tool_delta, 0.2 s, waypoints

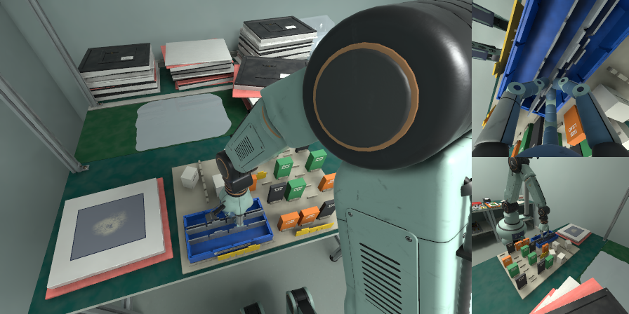R -1 618 293, -1 100 -5, -26 4 96, 2, tips 0 -10 147, 6 5 146, -6 5 146. Base. Camera 1437, 0 75 66, 100 0 0

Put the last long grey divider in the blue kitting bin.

R500500500500500500507t500496500i504502500m496502500 B500500500
